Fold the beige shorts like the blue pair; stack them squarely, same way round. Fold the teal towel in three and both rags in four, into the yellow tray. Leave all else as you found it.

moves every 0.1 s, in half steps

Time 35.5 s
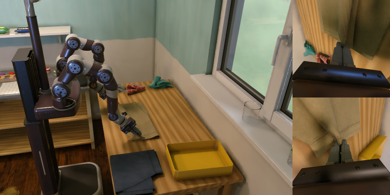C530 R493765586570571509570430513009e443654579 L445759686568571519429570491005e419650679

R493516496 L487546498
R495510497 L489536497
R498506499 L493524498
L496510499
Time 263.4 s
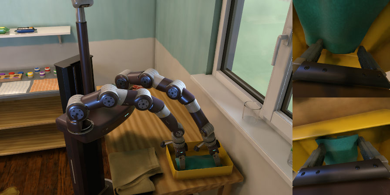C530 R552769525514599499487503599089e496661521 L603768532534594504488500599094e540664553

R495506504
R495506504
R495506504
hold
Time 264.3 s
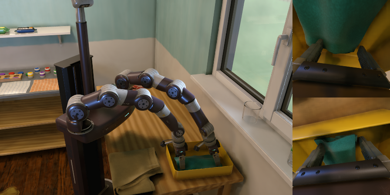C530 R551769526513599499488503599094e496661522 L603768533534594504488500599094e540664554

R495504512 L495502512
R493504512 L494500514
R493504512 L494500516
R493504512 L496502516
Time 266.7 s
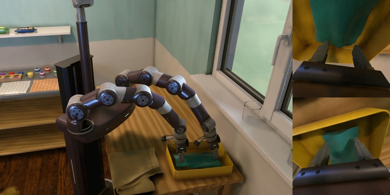C530 R551760527508599510492491599057e495655519 L601760534530595513487491599058e539657553

R503492474509504504500 L499494467507500504500
R502498479504502501494 L502498470502500501494
R501504481 L503502472
R501506483500500500495 L503506472500500500496
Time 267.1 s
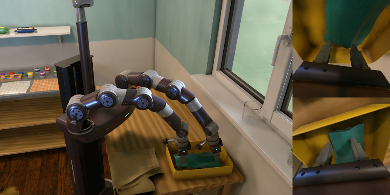C530 R552761522507599513494488599046e496656515 L602760528529595515487488599048e538662549

R501508483 L503508472
R502510485 L504508476
R499508490 L501508483
R498504494 L501506487
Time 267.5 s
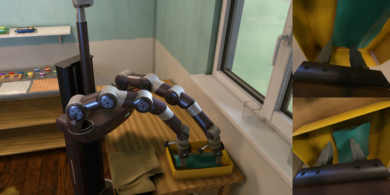C530 R553763519507599513494488599046e496658513 L603762523528595515487488598048e538669547

R497502497
R498500499500500500503 L498498499499500498503
hold
R498498501500500500495 L496498499500500500496
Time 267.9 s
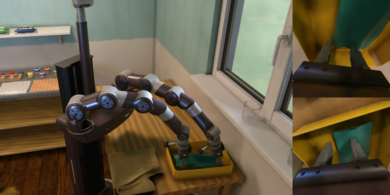C530 R553763519507599513494488599049e496659512 L603762523529595515487488599051e538670547

hold
hold
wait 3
R495498497 L496496501
hold
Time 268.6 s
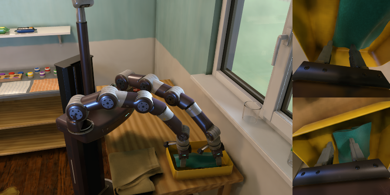C530 R552763519507599513494488599044e496659512 L603762523528595515487488599046e538670547

hold
hold
R500502500 L500502492
R501506502 L501506487499500498500
R500510500499500498500 L499510490
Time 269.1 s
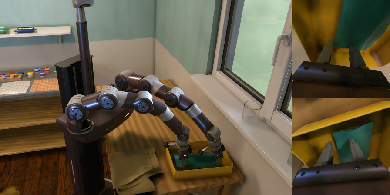C530 R553764519507599513494488599044e496660512 L603763521529595515487488598046e537673546

R498510501 L499512496
R498514501 L496514501
R498516501 L496514501
R498510499 L496510501
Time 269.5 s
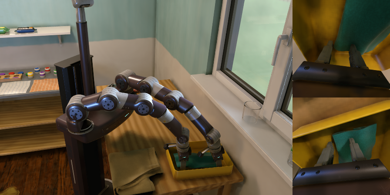C530 R553768519507599513494488599044e497663513 L603767521529595515487489599046e537677546

R498502499
hold
hold
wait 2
R498500501 L498500501
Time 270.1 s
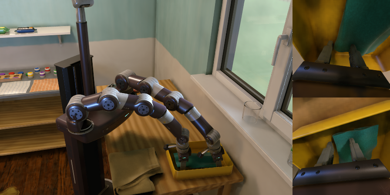C530 R553768519507599513494488599044e497663512 L603767521529595515487489599046e537677546

R498502501
L498502501
R496502499 L500502500
L499502502
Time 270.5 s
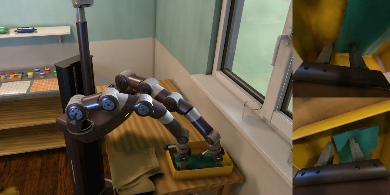C530 R553768519508599513494488599044e497664512 L604768521529595515487489599046e537679546

R498502501 L499502502
R498502501
hold
L498500501
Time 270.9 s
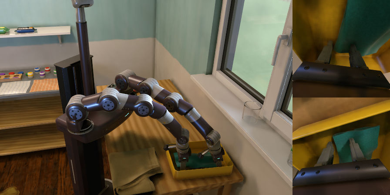C530 R553769519508599513494488599044e497664512 L604769521529595515487488599046e537680547

R498504501500500500495 L498502501500500500494
hold
R498502499 L498502501
hold
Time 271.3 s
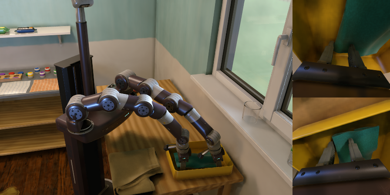C530 R553769519508599513494487599039e497665512 L604769521529595515487488598040e537681547

R498502499498500501494 L498502499499500498494
hold
R498502499
hold
L498504501
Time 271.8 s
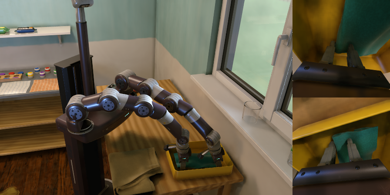C530 R553769519507599513494488599034e497665512 L604769521529594515487488598035e537681546

R498502499
L498502499
R498504499
hold
R498502499500500500497
R498502499500500500496 L498504501
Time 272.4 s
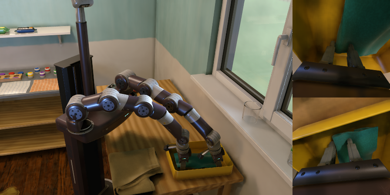C530 R553769519507599513494487599032e497665512 L604769521529594515487488598035e537681546

hold
R498504499498500501496 L498502501500500500490
L498502499500500500490
R498502499 L498504499
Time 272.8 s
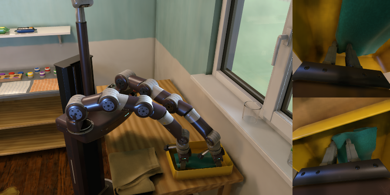C530 R553769519507599513494488599028e497665512 L604769521529594516487488598027e537682546

hold
R498504499500500500492 L498504501498500501495
hold
R497504497500500500491 L498504501500500500490
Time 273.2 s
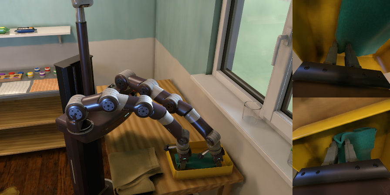C530 R553769519507599513494487599022e497665512 L604769521529594515487488598024e537682547

L498502499499500498490
R496504499498500501491 L498504499499500498493
R496504499498500501491
R495506497500500500497
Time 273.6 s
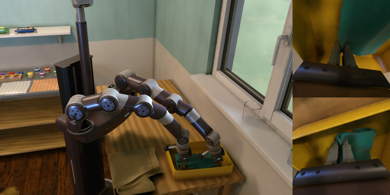C530 R553769519508599513494488599014e497665512 L604769520530594515487488598013e537681546

R495504497 L498504501
R496504499498500501493
L498502501498500501490
hold
